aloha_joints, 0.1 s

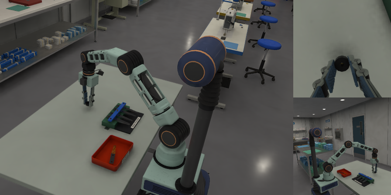R joints 13 43 -16 71 12 67 -108, 585 -234 908, 0 0 -100, -98 22 0, 30. Torso joints 280. Base. Camera -122 1035 1828, 24 -83 -51, -93 -34 12
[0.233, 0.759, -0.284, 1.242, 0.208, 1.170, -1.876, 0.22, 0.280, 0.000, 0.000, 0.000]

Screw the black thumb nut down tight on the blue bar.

[0.245, 0.678, -0.271, 1.259, 0.177, 1.227, -1.947, 0.00, 0.280, 0.000, 0.000, 0.000]
